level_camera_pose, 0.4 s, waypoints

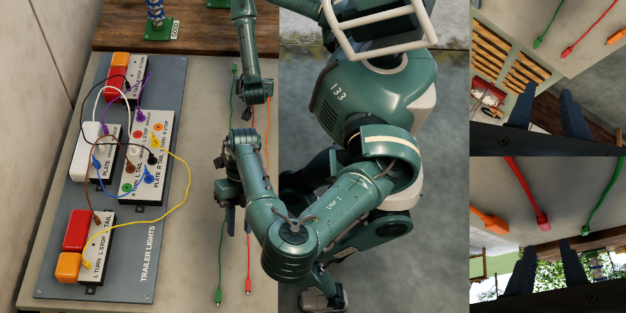R 67 1167 1086, 4 61 79, -100 -1 6, 30. L 14 1029 507, -3 84 -54, 93 22 29, 30. Base. Camera 1214, 0 83 57, 100 0 0
R517792521504561579400499506030 L504757377497584446593522529030 B500500500

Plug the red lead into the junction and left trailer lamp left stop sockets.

L510785361498563422600503500030
